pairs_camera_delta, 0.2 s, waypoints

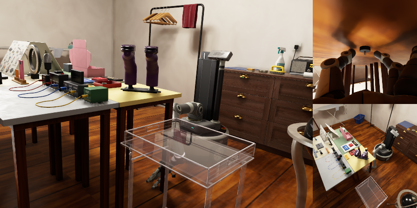R -27 564 1881, -73 62 27, -20 18 -96, 53, tips 0 -40 178, 30 126 156, 0 37 178, -30 126 155. Base. Camera 1017, 6 -97 -23

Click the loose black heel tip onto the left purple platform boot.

position x=+0 y=-4 z=-1 rotation rx=-0.7 ry=+0.0 rz=+0.5 grip=-1 thumb thumb_x=+0 thumb_y=+0 thumb_z=-1 index index_x=+0 index_y=+0 index_z=+0 middle middle_x=+0 middle_y=+0 middle_z=+0 ring ring_x=+0 ring_y=+0 ring_z=+0 | base forward=-1 left=+0 turn_left=+0.0
